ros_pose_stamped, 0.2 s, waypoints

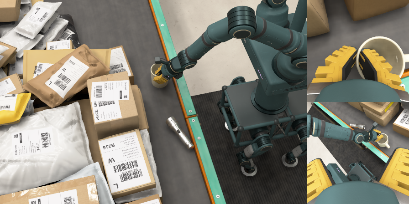R 480 -143 489, 28 69 -67, 74 -60 -31, 87. L 627 6 86, 59 -25 -77, -40 -92 -1, 2. Camera 866 1208 1679, -10 -56 -82, -98 22 -3
right_pose: {position: {x: 0.4802, y: -0.1426, z: 0.4887}, orientation: {x: -0.850, y: -0.338, z: -0.279, w: 0.292}}
right_gripper: {position: 0.0870}
left_pose: {position: {x: 0.6269, y: 0.0056, z: 0.0856}, orientation: {x: 0.920, y: -0.191, z: 0.336, w: 0.065}}
left_gripper: {position: 0.0025}

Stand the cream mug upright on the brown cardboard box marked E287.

right_pose: {position: {x: 0.4803, y: -0.1426, z: 0.4887}, orientation: {x: -0.850, y: -0.338, z: -0.279, w: 0.292}}
left_pose: {position: {x: 0.6276, y: 0.0049, z: 0.0926}, orientation: {x: 0.920, y: -0.191, z: 0.336, w: 0.067}}
left_gripper: {position: 0.0000}
